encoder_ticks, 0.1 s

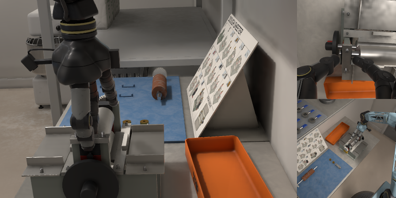R joints 50 44 28 90 -24 51 -109, 689 -386 179, 1 0 -100, -9 100 0, 27, tips 0 -27 176, 30 123 159, 0 23 178, -30 125 157. Torso joints 540. Camera 892 -1083 503, -12 93 -35, 99 12 -4
2621,2554,2366,3071,1772,2633,808,27,0,-27,176,30,123,159,0,23,178,-30,125,157,540

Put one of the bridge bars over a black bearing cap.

2622,2546,2368,3072,1776,2639,810,31,0,-27,176,30,126,156,0,27,179,-30,124,158,540
